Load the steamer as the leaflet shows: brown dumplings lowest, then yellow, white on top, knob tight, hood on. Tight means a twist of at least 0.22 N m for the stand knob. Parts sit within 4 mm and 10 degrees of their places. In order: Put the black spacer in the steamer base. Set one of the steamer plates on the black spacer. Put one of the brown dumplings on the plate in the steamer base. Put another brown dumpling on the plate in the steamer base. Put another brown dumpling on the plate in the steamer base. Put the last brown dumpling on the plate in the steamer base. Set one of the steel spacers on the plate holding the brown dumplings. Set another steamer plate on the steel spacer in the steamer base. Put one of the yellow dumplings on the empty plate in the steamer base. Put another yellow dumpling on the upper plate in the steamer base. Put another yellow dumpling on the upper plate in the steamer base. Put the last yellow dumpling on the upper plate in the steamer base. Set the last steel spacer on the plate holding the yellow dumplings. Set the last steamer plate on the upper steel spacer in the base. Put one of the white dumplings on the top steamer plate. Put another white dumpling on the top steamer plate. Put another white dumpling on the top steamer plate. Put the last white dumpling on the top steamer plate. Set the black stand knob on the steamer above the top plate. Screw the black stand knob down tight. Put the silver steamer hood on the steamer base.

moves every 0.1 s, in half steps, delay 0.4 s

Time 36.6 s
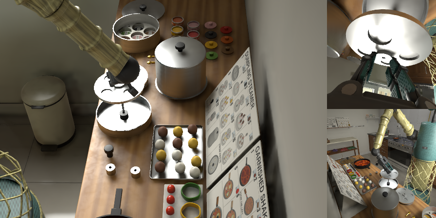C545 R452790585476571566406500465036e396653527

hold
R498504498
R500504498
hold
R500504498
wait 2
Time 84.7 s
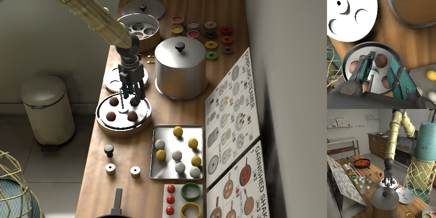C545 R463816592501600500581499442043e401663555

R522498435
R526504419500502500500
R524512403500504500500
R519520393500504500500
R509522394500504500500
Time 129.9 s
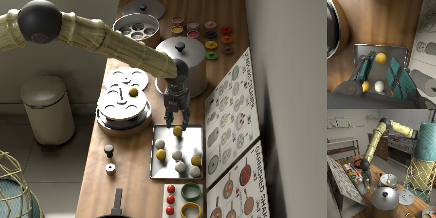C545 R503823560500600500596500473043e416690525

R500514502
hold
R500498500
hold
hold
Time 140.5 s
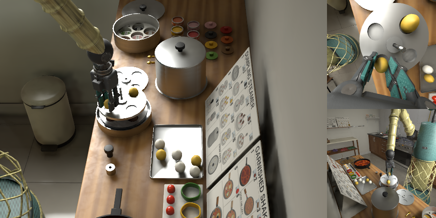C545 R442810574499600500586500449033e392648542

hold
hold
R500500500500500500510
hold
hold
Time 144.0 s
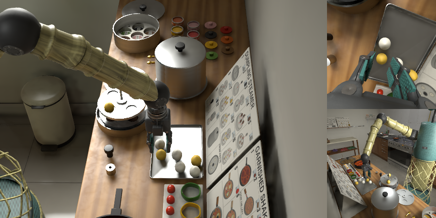C545 R488822532500600500600500499043e408679501

R498514502
hold
hold
hold
R500498500500500500490
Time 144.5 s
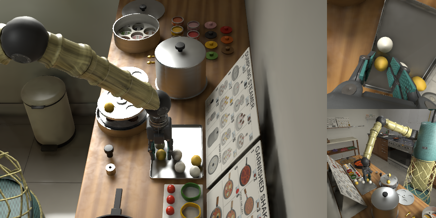C545 R489831532500600500600500499043e411686501

hold
hold
hold
hold
hold
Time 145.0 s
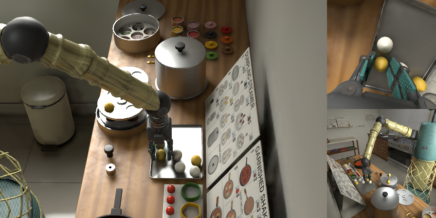C545 R489831532500600500600500499036e411686501

hold
R498496502
R498480502
R500460502
R500446500
R498444500
R500462502
hold
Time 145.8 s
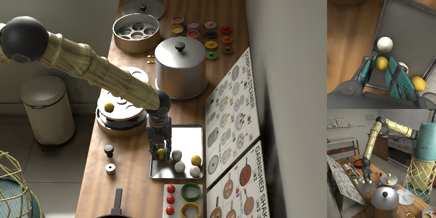C545 R489830532500600500600500499033e410685501

hold
R500500500
hold
hold
R485490522500494500500
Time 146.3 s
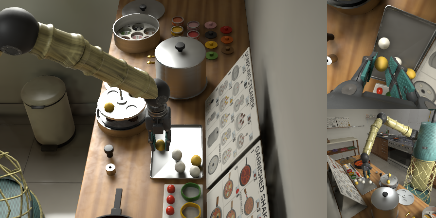C545 R489819532500600500600500499033e407678500

R471480545500486500500
R460470563498480500500
R450466575500478500500
R446464583500476500500
R446466581500476500500
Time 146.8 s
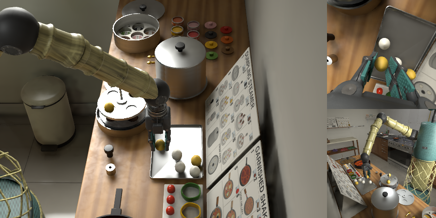C545 R488818534500600500600500501033e407677500

R452470575500478500500e487470524
R456476569500480500500e491478520
R460480561500480502500e491478524
R463480557502482502500e491480522
R469488549500486500500e494488518
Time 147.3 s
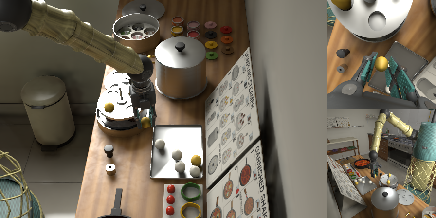C545 R474810554500600500598500522033e403666509

R475500537500490500500e500496516
R487516520500494502500e508508514
R496530506e512516510
R500536500e514520508
R500528500502500500500e510516506
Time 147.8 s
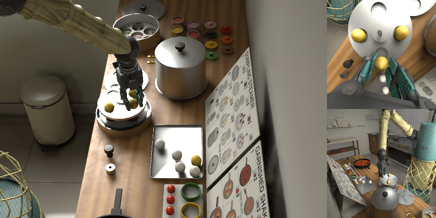C545 R464805571501600499592500539033e400660516

R498516500e506508504
Re502502502
R500498502
hold
hold
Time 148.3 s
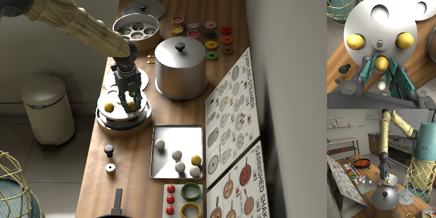C545 R462812573500600500591500541033e403664519

R500500500
R500502500
hold
hold
R500500500
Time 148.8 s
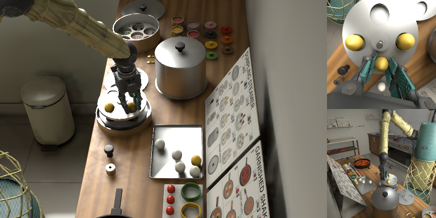C545 R462812573500600500591500541033e403664520

hold
hold
R500500500500500500510
hold
hold
hold
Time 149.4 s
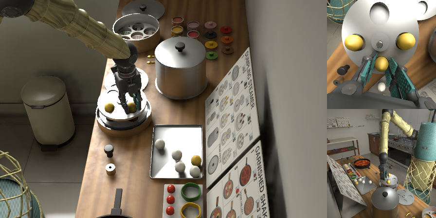C545 R462812573500600500591500541033e403664520

R500486500
R500464500
R504456496500496498500
R514464490498492498500
R527480477498486500500
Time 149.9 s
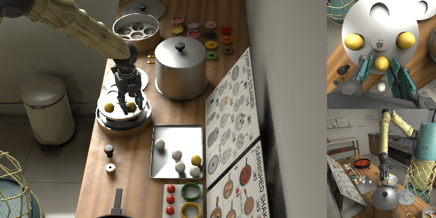C545 R462812573500600500591500541044e403664519

R541498465498480500500
R547508457496478498500
R549506459496478498500
R551508457498474496500
R559514450498470496500
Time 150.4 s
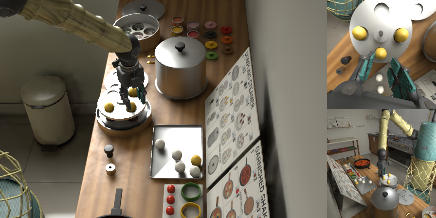C545 R467804569501600499587500549044e401661515

R567520442496466496500
R572524438496464494500e517554462
R572524438496466494500e517556462
R571524440498466494500
R571524440498464494500
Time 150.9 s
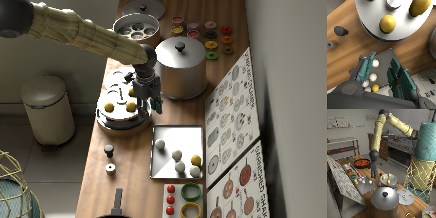C545 R482807556503600497572500569044e404670506

R571526440498464494500
R571524440498466492500
R569524444498468492500
R559520453498472494500
R545514463500478494500
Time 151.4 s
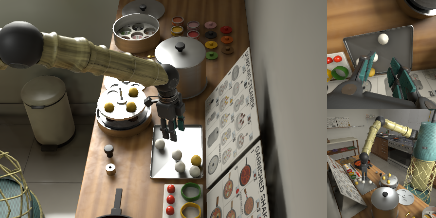C545 R504815537508600496541500591044e410689494

R529508477500486496500
R510502492500494498500
R500498502500498498500
hold
hold
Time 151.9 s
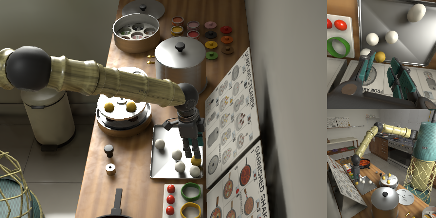C545 R518820525513599498520500598044e412701491

hold
hold
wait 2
R498492502500510500500
R498486502500522502500
R500486502500532504500
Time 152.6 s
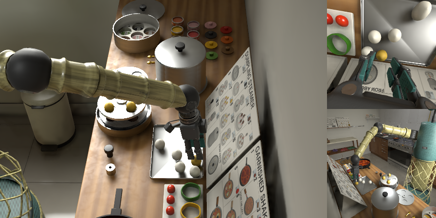C545 R519820524514599498518500598044e412702490

R500490502500542504500
R500494502502548504500e506500518
R498496500502552506500
R498496500502556506500
R500496500504558504500
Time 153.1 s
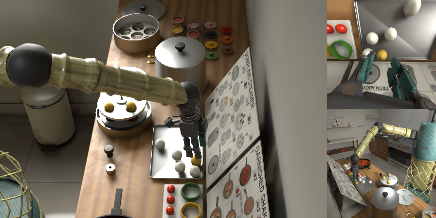C545 R519818525511599496537500593044e413700493

R498498502504558504500
R498498500504558504500
R500500500504556504500
R500504500504554502500
R498506502504548502500
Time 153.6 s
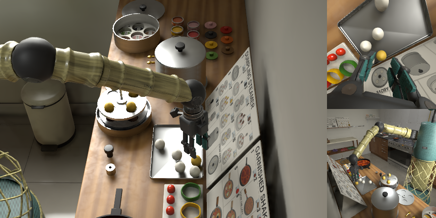C545 R518817524505600495579500562044e414700498

R498508500504542502500
R498510500504534500500
R500512502502526500500e502510498
R500506502500514500500
hold
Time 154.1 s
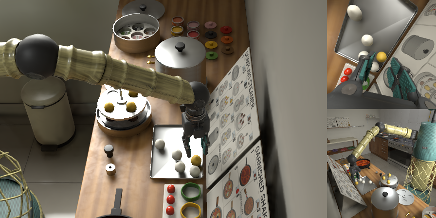C545 R518818525500600498599500515044e416700502

hold
hold
hold
R500494500502490500500
R500486500502478500500
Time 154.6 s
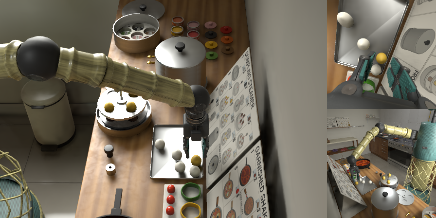C545 R518820525500600500600500499044e416702502

R500484500500466500500
R498486500500458500500
R498492502500452500500
R500494500500446498500
R500496500500444498500
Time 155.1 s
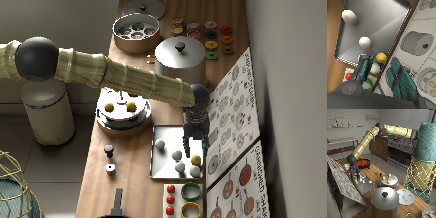C545 R518818525500600500599500511044e416702501

R500496502500444500500
R500498502500442500500
R500500500500442500500
R500502500500444500500
R500504502500446500500
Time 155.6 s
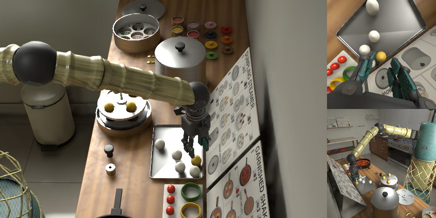C545 R518816524500600500582500557044e415702498

R500504502500450498500
R500506500500456498500
R498510500500466500500
R498512502500476500500
R500508502500488500500
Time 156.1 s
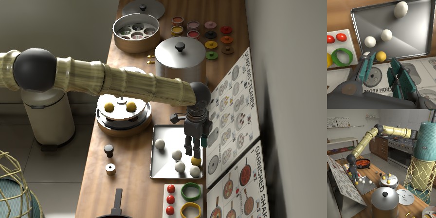C545 R519817524500600500541500591044e415706495

R500502500500496500500
hold
hold
R498492502500510500500
R498486502500522500500e498494496
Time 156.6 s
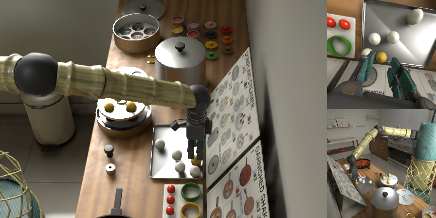C545 R519820524500600500518500598044e415708494

R498486502500532500500
R498490500500540500500
R500490502500548500500
R498492502500554500500
R498496500500556500500
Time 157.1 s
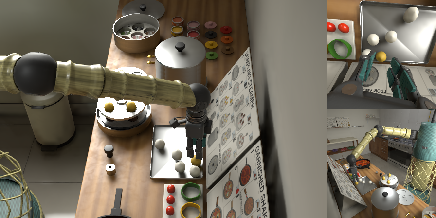C545 R519818524500600500529500596044e415708493

R498498500500556502500
R498498502500558502500
R500500502500558500500
R498500500498556500500
R498500500498554500500e502494512
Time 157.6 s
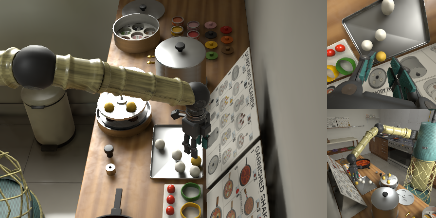C545 R518817524500600500571500571044e415704496

R498504502500550500500
R498510500500544500500
R500512502500536500500
R498510502500526500500
R498506500500514500500
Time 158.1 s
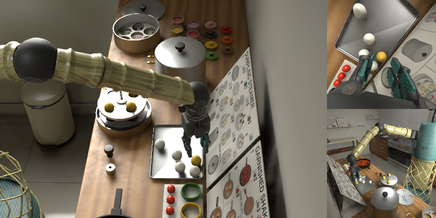C545 R518817524500600500598500520044e415701500

hold
hold
hold
R500520502
R502538504
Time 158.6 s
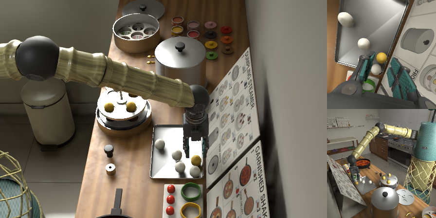C545 R518820524500600500600500499044e416702502

R502542502
R500536502
R498528502
R498524502
R500514500
hold
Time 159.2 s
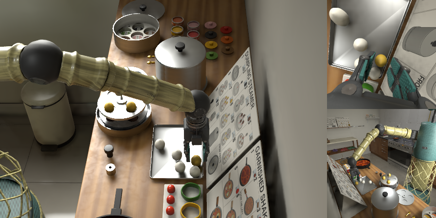C545 R519826525500600500600500499044e417706503

hold
hold
R498498502
R498500502500500500490
hold
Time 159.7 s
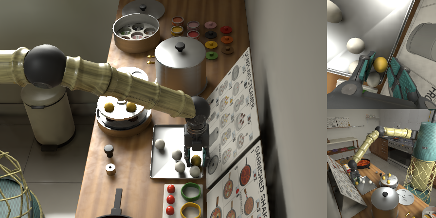C545 R519832525500600500600500499044e418710504

hold
hold
hold
R500498500500500500497
R500498500500500500496
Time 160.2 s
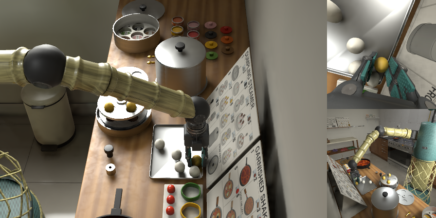C545 R519832525500600500600500499034e418710504

R498498502500500500490
R498498502500500500510
hold
hold
R500500500500500500491
hold
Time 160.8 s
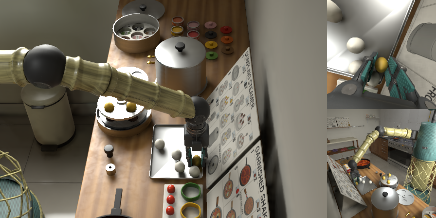C545 R519832525500600500600500500030e418710504

hold
hold
hold
hold
hold
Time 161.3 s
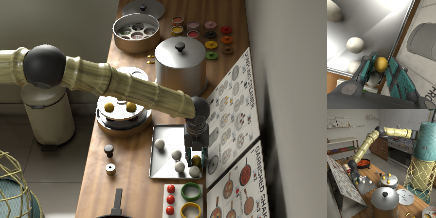C545 R519832525500600500600500500033e418710504

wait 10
R500496502
R500480502
R498460502
R498444500
R498440500
R500462502
R500488502
hold
